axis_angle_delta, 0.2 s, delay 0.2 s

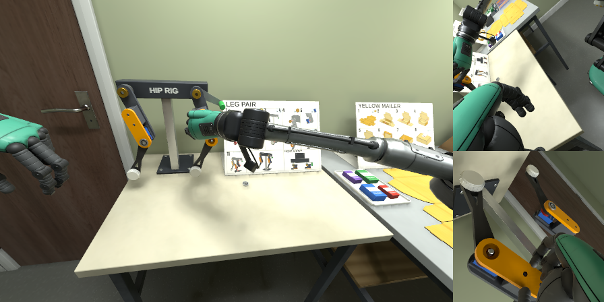R 689 -31 245, 100 -5 -1, 5 95 -32, 18, tips 17 24 107, 18 69 108, 7 45 63, -10 43 56, -22 41 51. L 478 276 203, 0 -1 -100, 3 100 -1, 52, tips 15 -13 124, 24 -80 125, 6 -80 125, -10 -40 66, -22 -39 60. Base. Camera 212 -15 405, 86 -16 -48, -16 -99 4

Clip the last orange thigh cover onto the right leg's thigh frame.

right position: 0.0 -0.1 -0.3; rotation: 0.55 0.57 -0.61 0.1; gripper: 0.3; thumb: 0.0 1.3 -0.5; index: 0.2 -1.4 -0.6; middle: 0.0 0.0 0.0; ring: 0.0 0.0 0.0; little: 0.1 -0.1 0.1
left position: 0.1 0.0 -0.1; rotation: -0.18 0.98 0.03 0.1; gripper: 5.3; thumb: 0.0 0.0 0.0; index: 0.0 0.0 0.0; middle: 0.0 0.0 0.0; ring: 0.0 0.0 0.0; little: 0.0 0.0 0.0
base: 0.0 0.0 0.0
